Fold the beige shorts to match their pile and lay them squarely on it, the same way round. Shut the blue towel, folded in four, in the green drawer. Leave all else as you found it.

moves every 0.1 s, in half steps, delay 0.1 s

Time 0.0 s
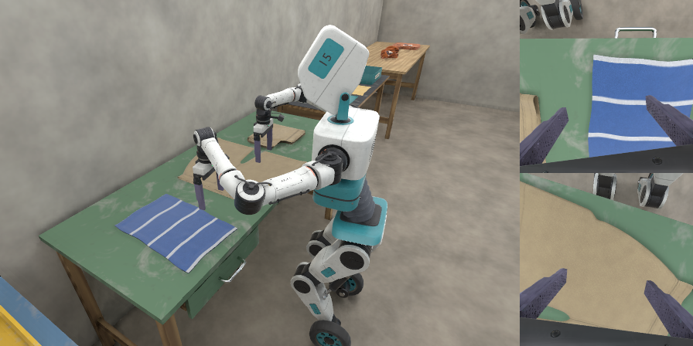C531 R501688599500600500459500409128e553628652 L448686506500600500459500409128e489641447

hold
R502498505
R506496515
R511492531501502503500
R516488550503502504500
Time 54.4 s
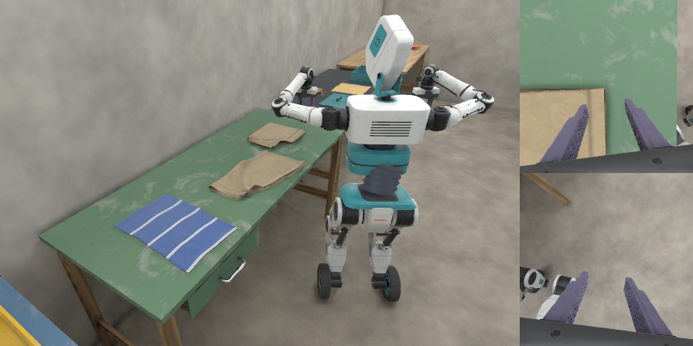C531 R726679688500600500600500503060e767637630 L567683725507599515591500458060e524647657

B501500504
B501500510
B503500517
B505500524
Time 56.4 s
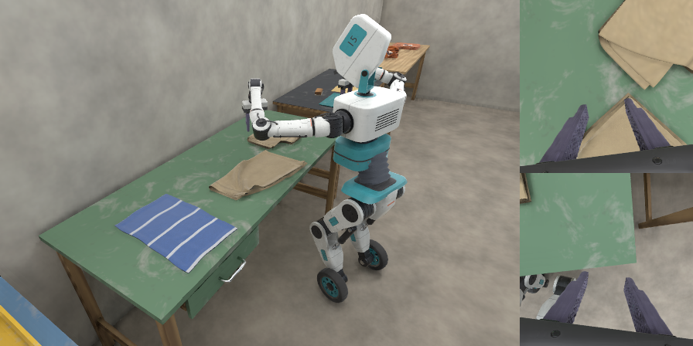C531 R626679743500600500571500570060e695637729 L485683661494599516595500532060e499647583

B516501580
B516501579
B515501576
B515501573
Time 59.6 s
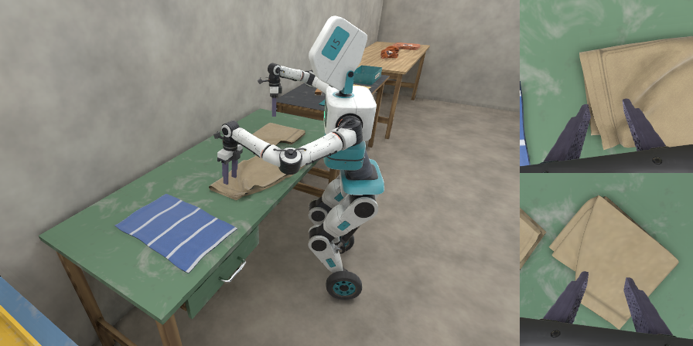C531 R517679714500600501505499600060e578637751 L459705568492600505553500585054e525653522

L494550506498500499500
L496542503499500497500
L499528502
L500518500
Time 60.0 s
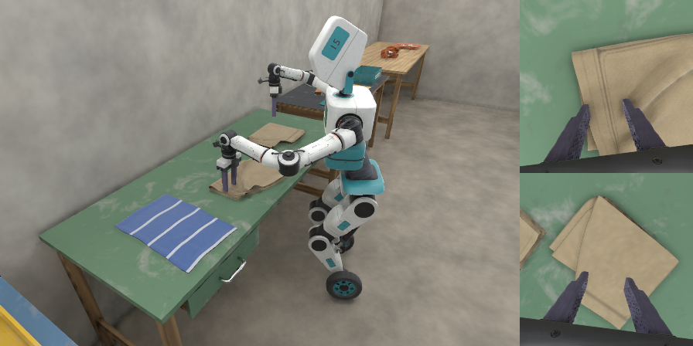C531 R517679714500600501505499600060e578637751 L458716569494600504553499585054e525657525

L500508500
hold
hold
L500502500
L500504500
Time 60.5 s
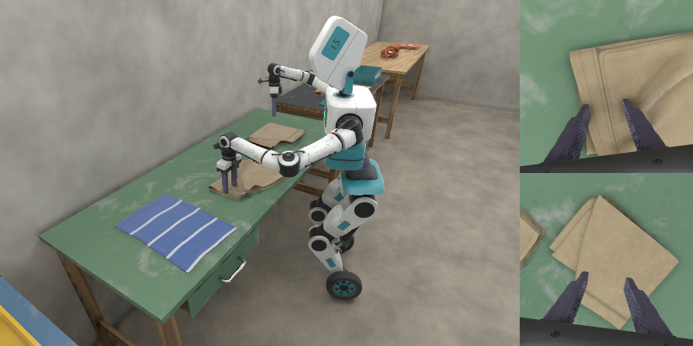C531 R517679714500600501505499600060e578637751 L458717569494600504553500585054e525658525

L500504500
L500504500
L500506500
hold
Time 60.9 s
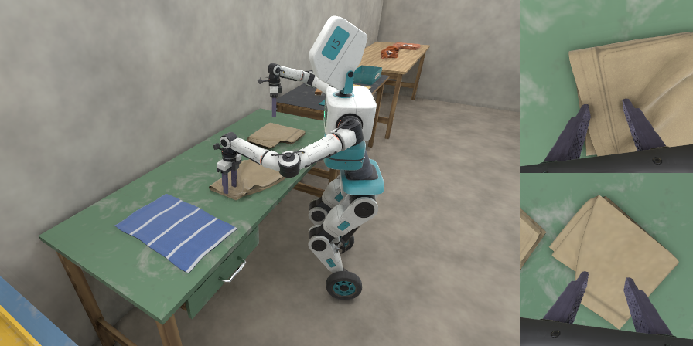C531 R517679714500600501505500600060e578637751 L458718569494600504553500585054e525659525

L497504501
L497506501
hold
L500506500
hold
L500508500
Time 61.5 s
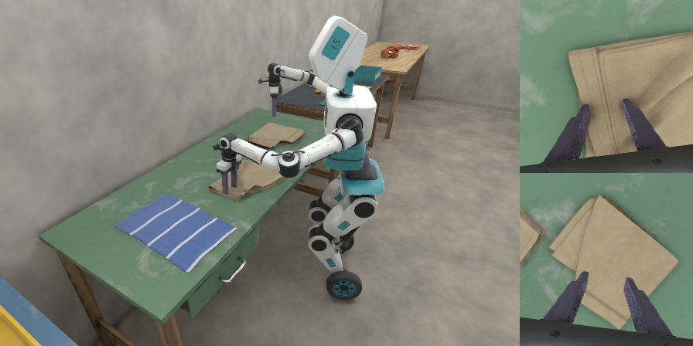C531 R517679714500600501505500600060e578637751 L458719569494600504553500585054e525659526

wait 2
L500508500500500500490
L501508503500500500490
L503508504501500498490
L503508506501500498500
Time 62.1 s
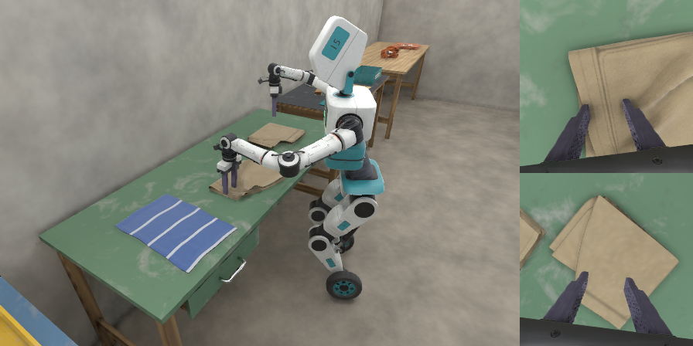C531 R517679714499600501505500600060e578637751 L458719569493600503553501585054e525659526

L503508506501500498494
L505508507
L505510507
hold
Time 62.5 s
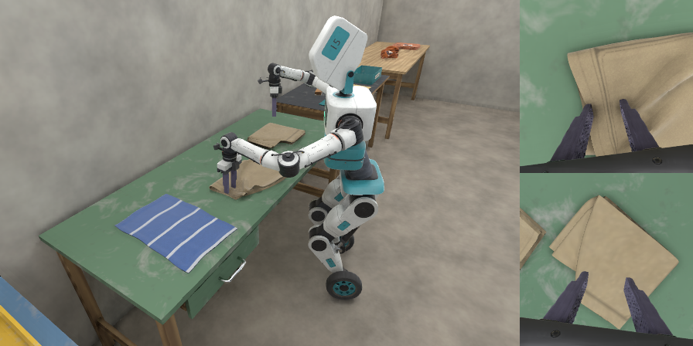C531 R517679714500600501505499600060e578637751 L459719570494600503553501585045e525659526

hold
hold
hold
L503508504501500498490
L504510505501500498490
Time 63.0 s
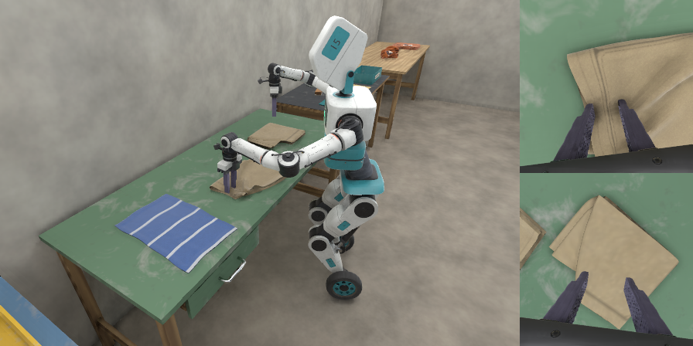C531 R517679714499600501505500600060e578637751 L459719570494600503553501585040e525659526

L506510506501500498495
L507510508
hold
L505510507
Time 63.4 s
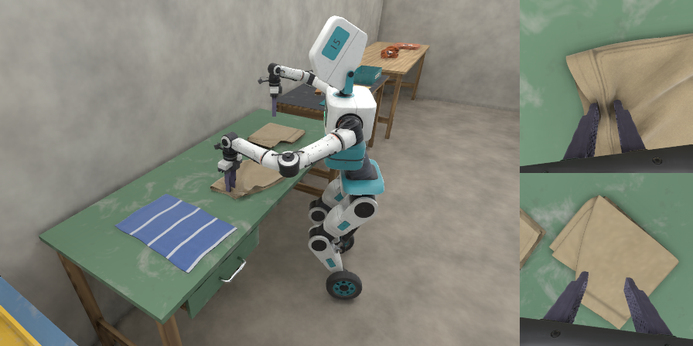C531 R517679714500600501505500600060e578637751 L459719571494600503553501585026e525659526

L507512508
hold
hold
L504510502501502498474
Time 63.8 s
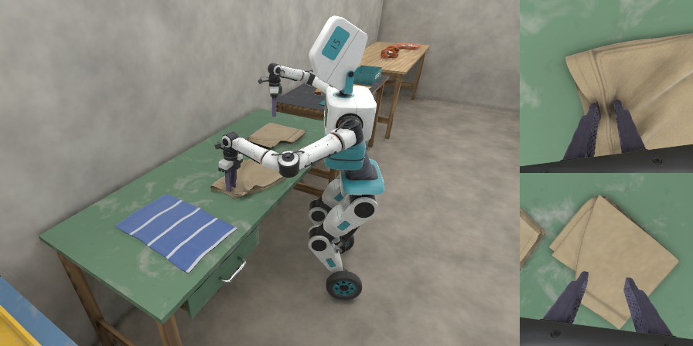C531 R517679714499600501505500600060e578637751 L460719572494600503553501585026e525659526

L504512505
L506512506
L507510508
L507510508
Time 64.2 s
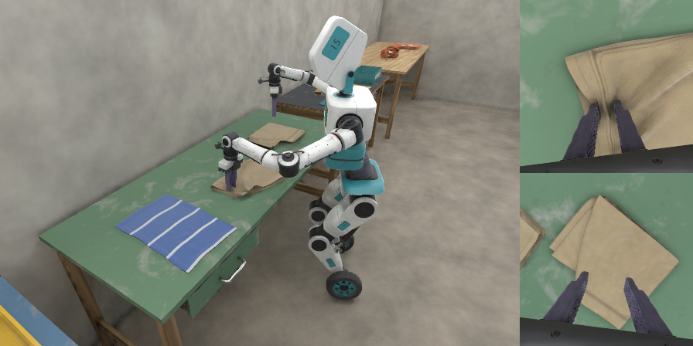C531 R517679714499600501505500600060e578637751 L460719572493600503553501585026e525659526

L506512506
L506512506
L506512506501500498500
hold
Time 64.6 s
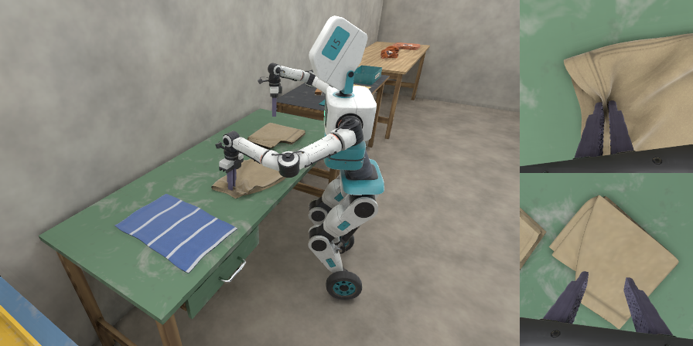C531 R517679714499600501505499600060e578637751 L460719573493600503553501585009e525660526

hold
L504508505501500498500
L506502506
L506492506
L507480508503500499500
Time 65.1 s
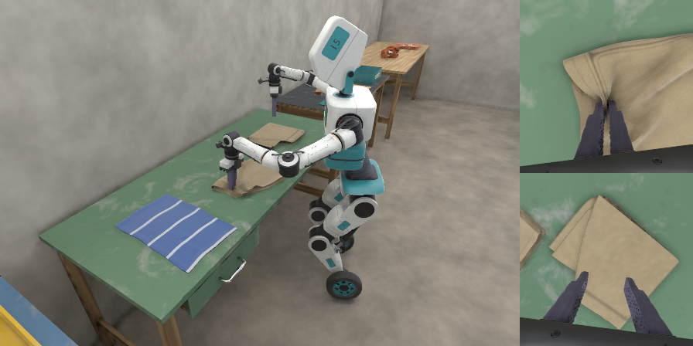C531 R517679714500600501505499600060e578637751 L461719574493600504553501585009e525660526

L508470511
L508466511502500501500
L507462513
L508464514501500503500
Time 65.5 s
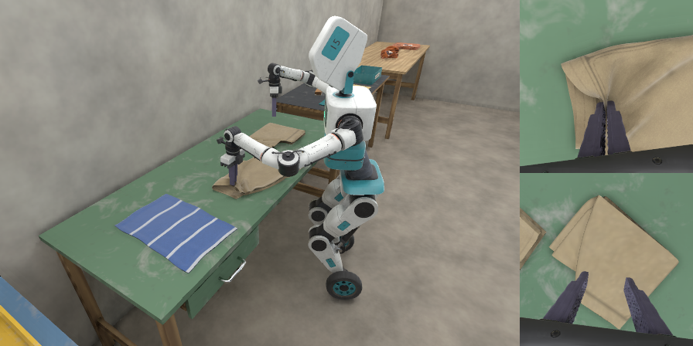C531 R517679714500600501505499600060e578637751 L462713576493600505553499585005e524658526

L511466517503500504500
L511466517
L509470516
L509476516502500501500
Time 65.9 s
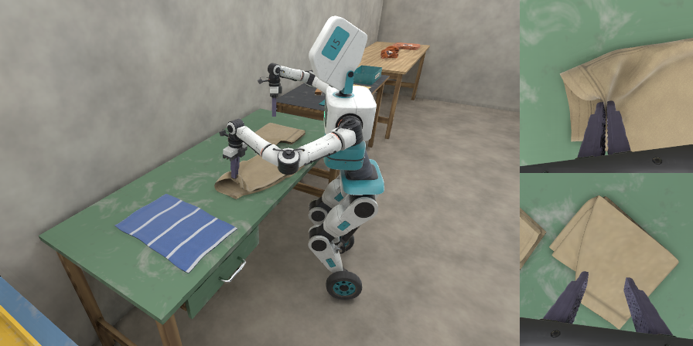C531 R517679714500600501505499600060e578637751 L465705579491599506553500585005e524655525

L508484511
L504490505
L503496504
hold
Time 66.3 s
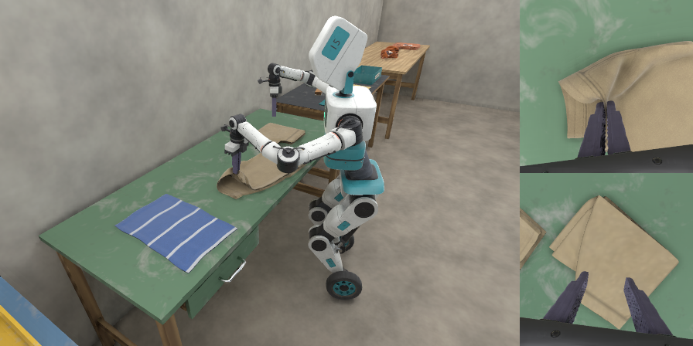C531 R517679714500600501505499600060e578637751 L466701582491599507553499585005e524654526

hold
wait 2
L497502496
L493506492
L490512485
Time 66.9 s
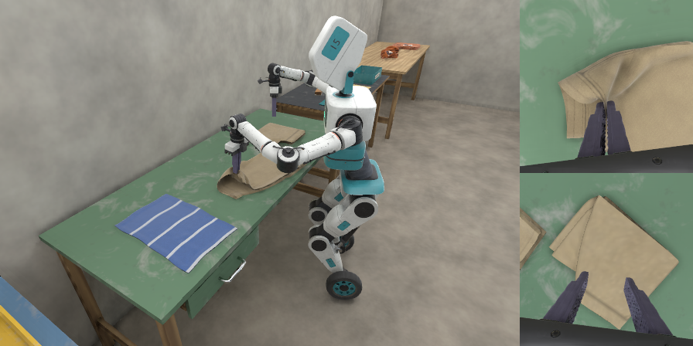C531 R517679714500600501505500600060e578637751 L466701582491599507553499585005e524654526

L486518479498500499500
L484526475
L484532475498500499500
L486536476496500498500
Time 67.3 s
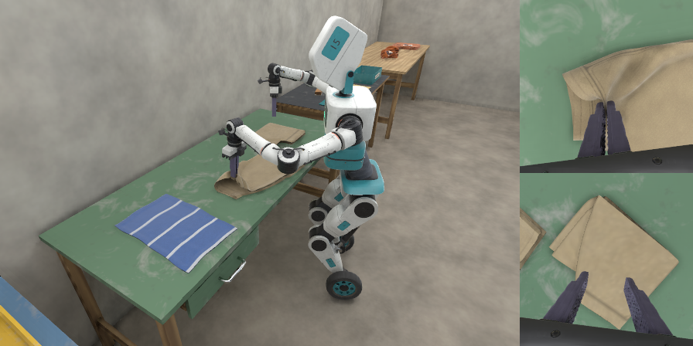C531 R517679714500600501505500600060e578637751 L463705578492599506553499585005e524655525

L489540483
L492538489498500499500
L495532493498500499500
L497524496
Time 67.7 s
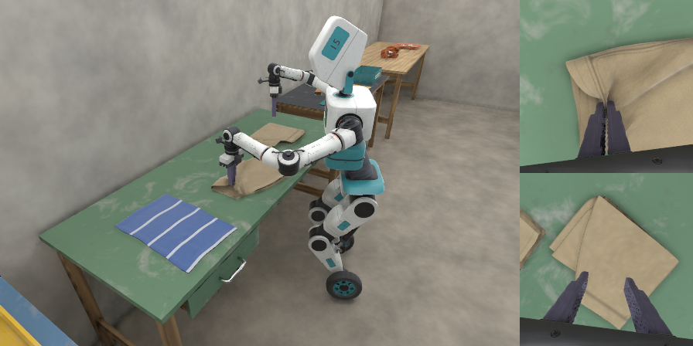C531 R517679714500600501505499600060e578637751 L461713574493600505553500585005e524657526

L499514497
L499506497
hold
hold
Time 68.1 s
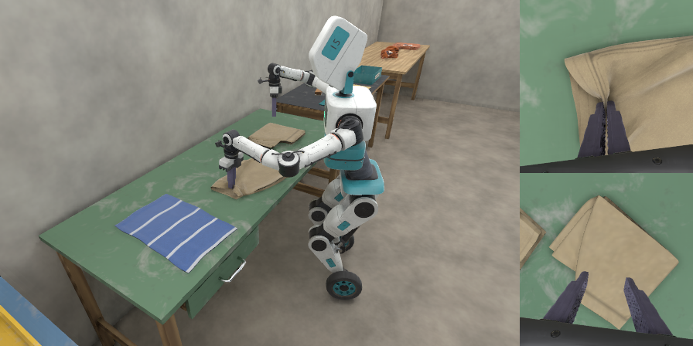C531 R517679714500600501505500600060e578637751 L460717573493600504553500585005e525659526

L500502500498500499540
L497500496499500497540
L496500491501500498540
L491500484500500500540
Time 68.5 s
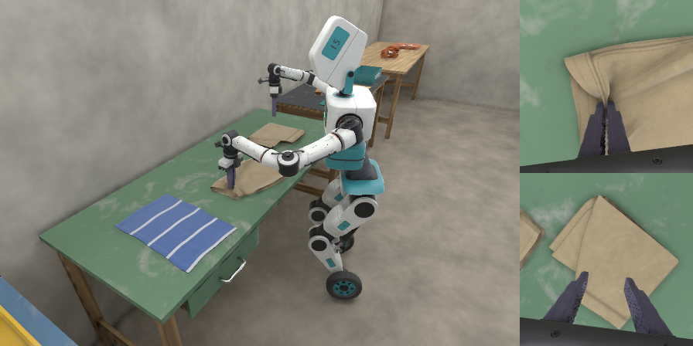C531 R517679714500600500505500600060e578637751 L460717572494600504553500585006e524658526

L488500480500500500540
L488498484500502500535
L492498489
hold
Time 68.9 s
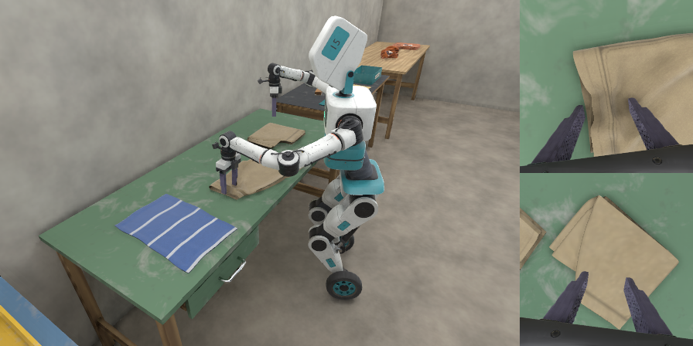C531 R517679714500600501505499600060e578637751 L458717569495600504554500584072e524658526

hold
hold
L503494499
L505488498
L509476496500498500500
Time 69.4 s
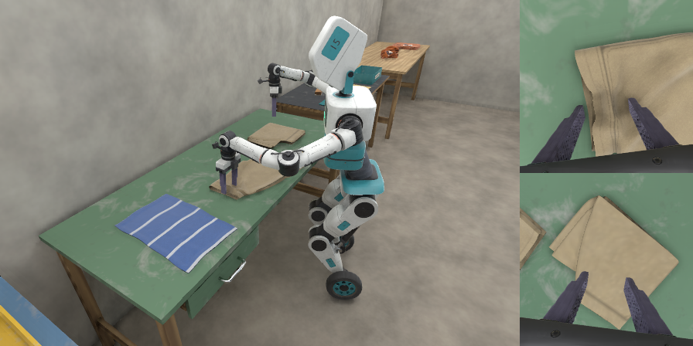C531 R517679714500600501505499600060e578637751 L458716568494600504554500584072e524658526

L515466494
L517462493
L515464492
L510474494
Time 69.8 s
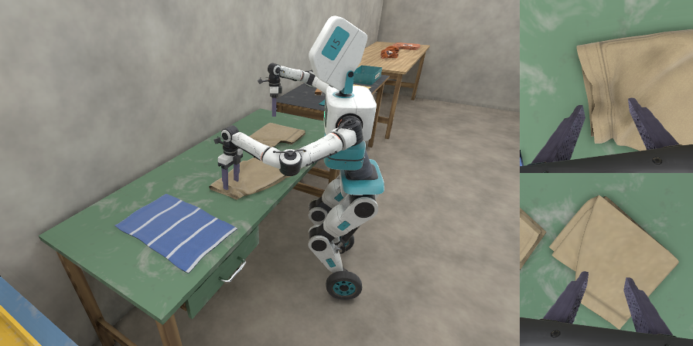C531 R517679714500600500505500600060e578637751 L461709567494600504553500585072e526655523

L507484499
hold
L501498498
hold
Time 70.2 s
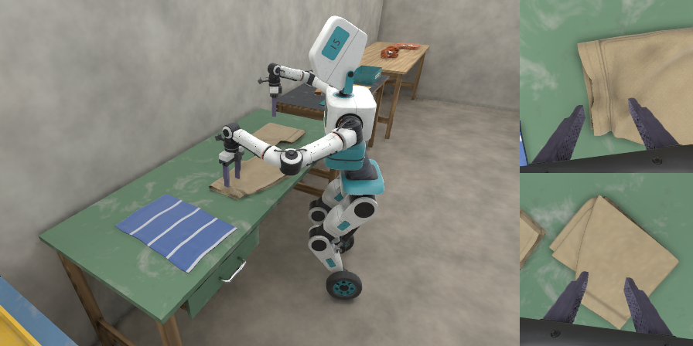C531 R517679714500600501505500600060e578637751 L462705566494600504553500585072e526654521

L500500500
hold
L499506502
L496514503
L494528503502500496500
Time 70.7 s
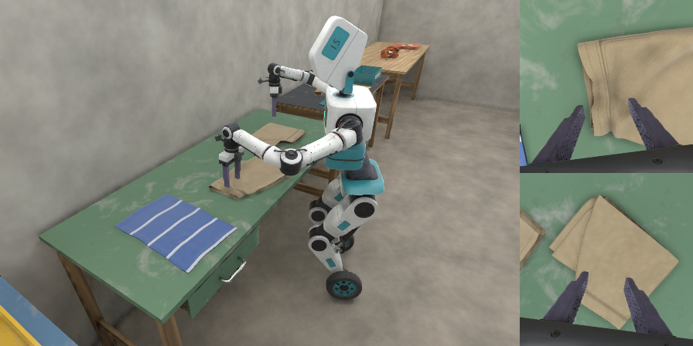C531 R517679714500600501505499600060e578637751 L462706567494600504553500585072e526654521

L491538504503500495500
L492542507503500495500
L492538507503500495500
L493528505
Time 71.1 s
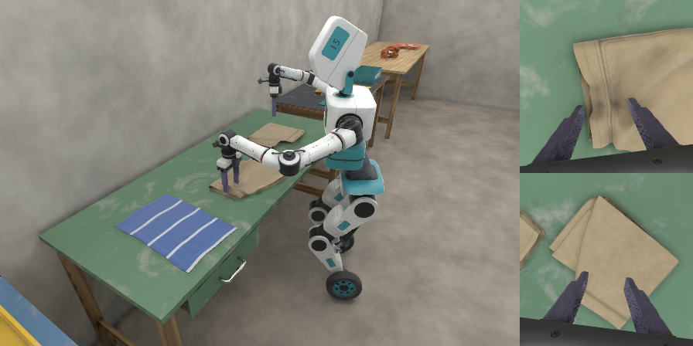C531 R517679714500600501505499600060e578637751 L460714568499600506553496585072e525657524

L495518504
L497508501500500500500
hold
L500500500
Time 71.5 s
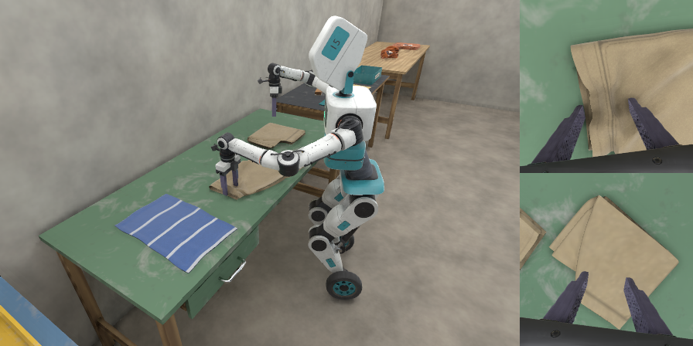C531 R517679714500600501505499600060e578637751 L459718568500600506553495585072e524658526

hold
hold
L500504500
L500508500
L500508500
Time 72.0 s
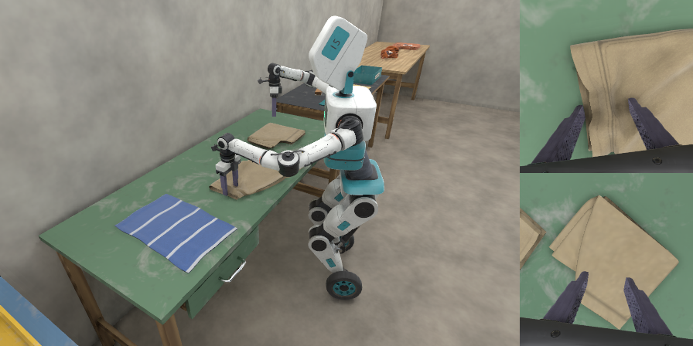C531 R517679714500600501505500600060e578637751 L460718568500600506553495585072e524658526

L499508502
L500508500
L500508500
L500510500
hold
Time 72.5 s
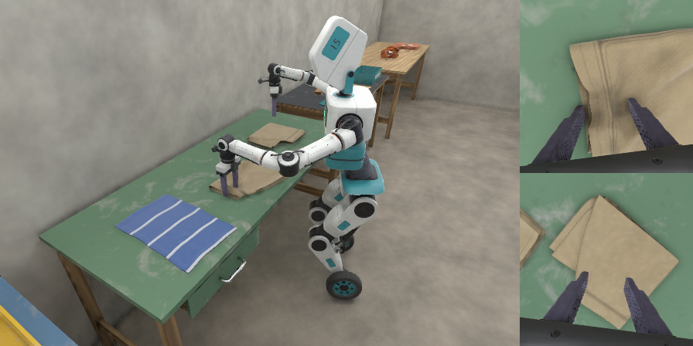C531 R517679714499600501505500600060e578637751 L459720568499600506553495585072e524659526

hold
L500512500
hold
L500510500
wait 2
L501510503501500498490
L503510504501500498490
L503510506503500499490
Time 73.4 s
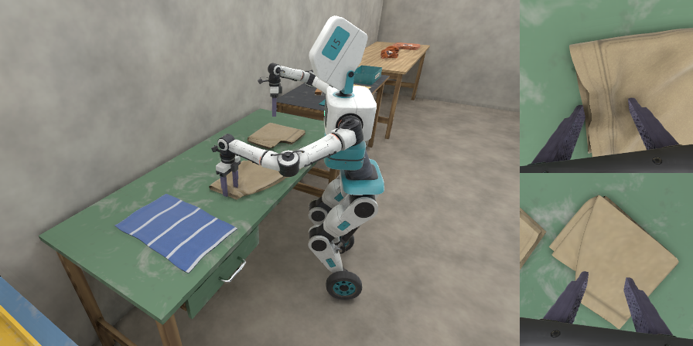C531 R517679714499600501505500600060e578637751 L459720568499600505553496585072e524659527

L503510506503500499490
L505510507
L507510508
hold
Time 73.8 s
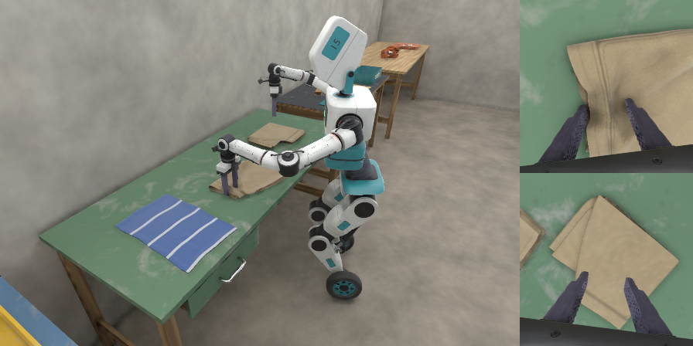C531 R517679714499600501505500600060e578637751 L460720569499600506553495585063e524659527

L504510502501500498503
hold
hold
hold
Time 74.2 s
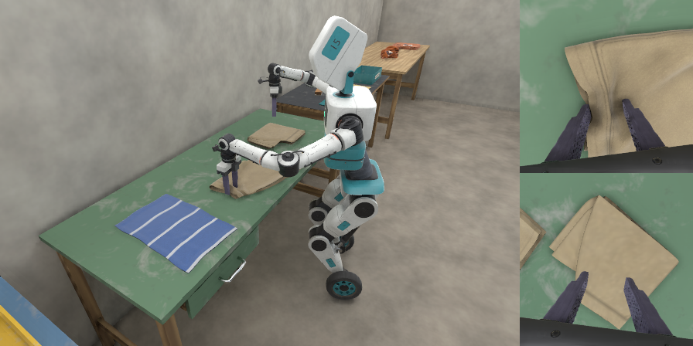C531 R517679714499600501505500600060e578637751 L460720570499600506553495585056e524659527

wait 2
L502510501501500498490
L504510502501500498490
L504510505502500496490
L504512505502500496491
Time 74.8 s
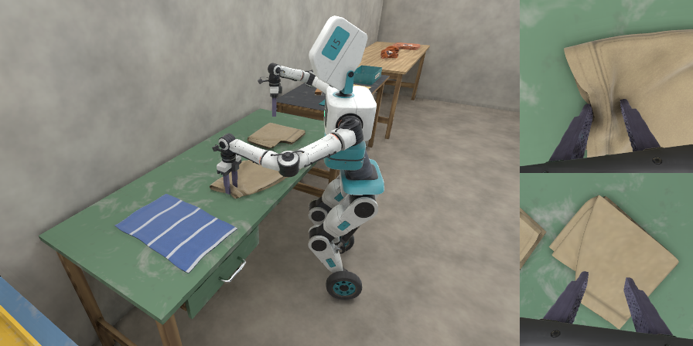C531 R517679714499600501505500600060e578637751 L460720570500600507553495585047e524659527

L506512506
L507510508503500499500
L507510508
hold
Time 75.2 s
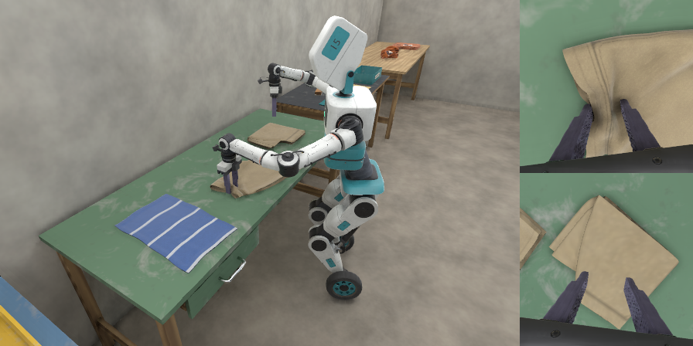C531 R517679714500600501505500600060e578637751 L461720571500600507553494585047e524659527

hold
hold
hold
hold
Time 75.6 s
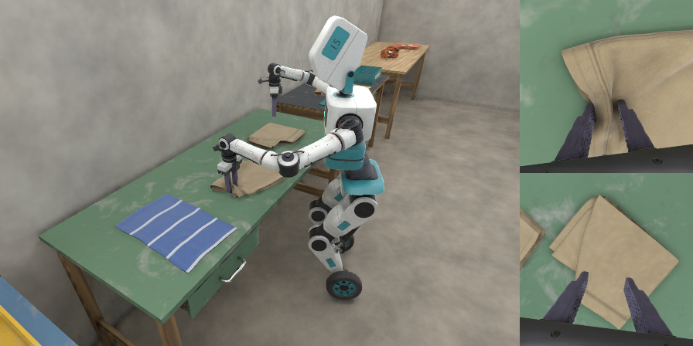C531 R517679714500600501505500600060e578637751 L461720572500600508553493585038e524659527

hold
L502510501501500498490
L504512502501500498490
L504512502501500498494
L504512505
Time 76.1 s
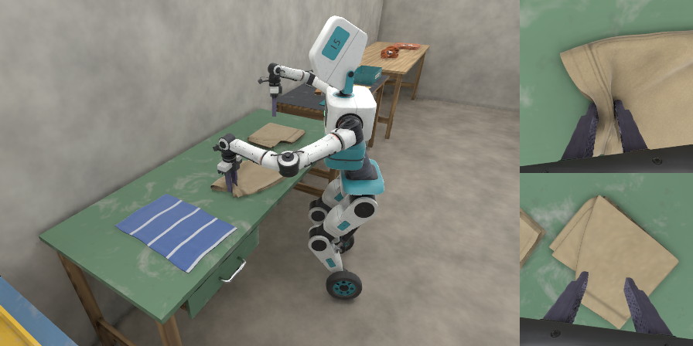C531 R517679714499600500505500600060e578637751 L461720572501600508553492585029e524659527

L504512505
L506512506501500498500
L506512506
hold
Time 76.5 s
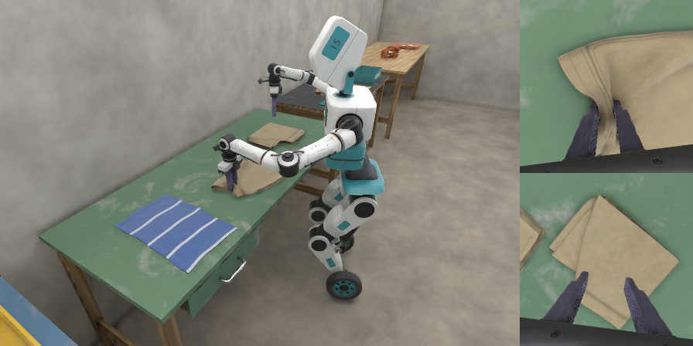C531 R517679714499600501505500600060e578637751 L462720573501600509553492584024e524660527

hold
L504512502501500498476
hold
L505512503
L506510506
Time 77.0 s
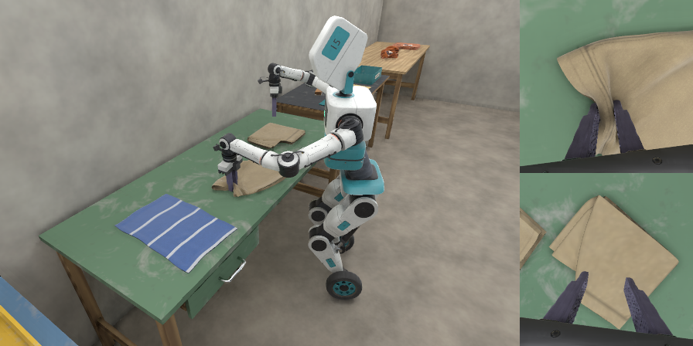C531 R517679714499600501505500600060e578637751 L462720573502600510553491584021e524660527

L504512505
L504512505
L506512506
hold
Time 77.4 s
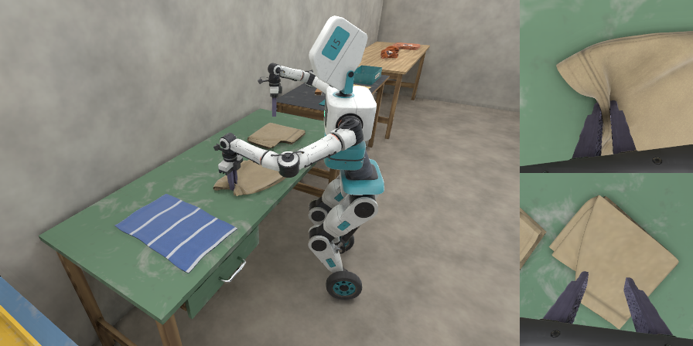C531 R517679714499600501505500600060e578637751 L463720574502600510553491584013e524660527

hold
L504510502
hold
L504506505498500499500
L506498506
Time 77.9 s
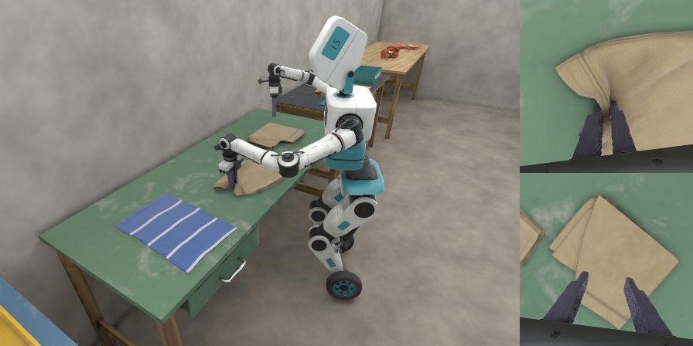C531 R517679714500600501505500600060e578637751 L463719574502600510553491584012e524660527

L507488508499502502500
L508476511498500504500
L508466514497500505500
L511462517497500505500
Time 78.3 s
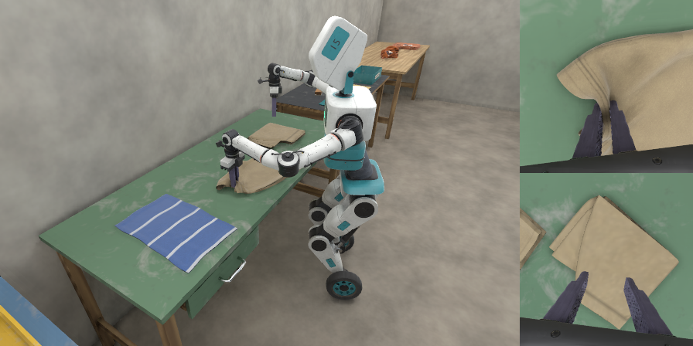C531 R517679714500600501505499600060e578637751 L465716577500600508553494584012e524659526

L512462520498500504500
L512464520498500504500
L512464520500500504500
L514466521500500504500
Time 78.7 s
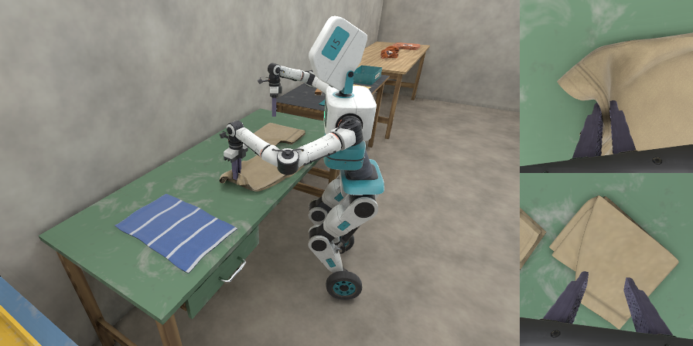C531 R517679714500600501505499600060e578637751 L467707581496600506554497584012e524656526

L513470518500500504500
L511476517498500504500
L507484513499500502500
L505492507499500502500
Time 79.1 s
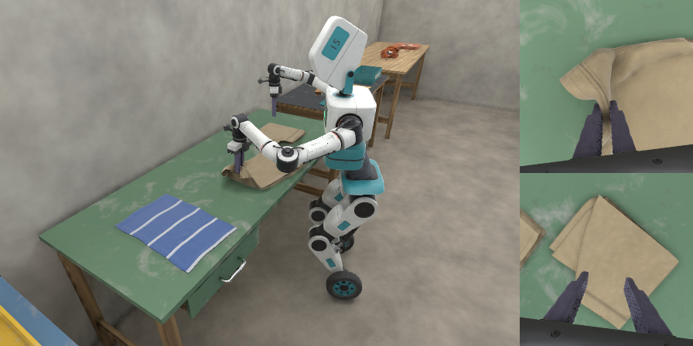C531 R517679714500600501505499600060e578637751 L470701585492600505554500584012e523654527

hold
hold
hold
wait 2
L501494503
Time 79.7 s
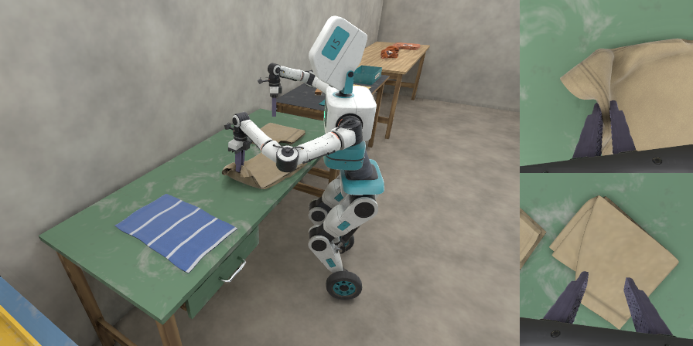C531 R517679714500600501505499600060e578637751 L470701585492600505554500584012e523654527

R501500503 L503488506499500502500
R502500505500502500500 L508476514
R501500507502504501500 L512468520498500504500e495478504
R501500510501504503500 L515460526497500505500e492462507
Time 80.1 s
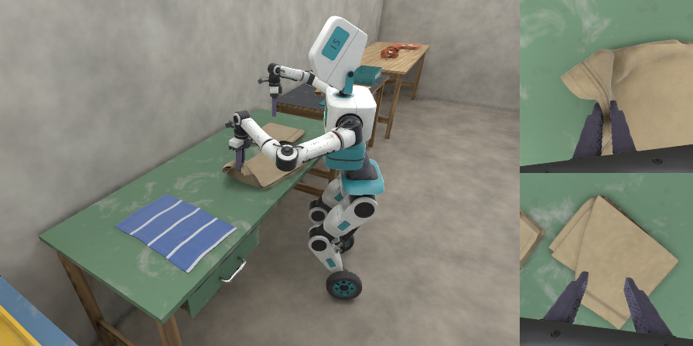C531 R517679715500600501505499600060e578637751 L471698587491599505554501584012e522653528

R501498510499504502500 L519458531497500505500e492460511
R501498510500506500500 L522458535497500505500e490460518
R501500510502506501500 L523462538497500505500
R501502510501504503500e506500501 L525470541497500505500e491456520
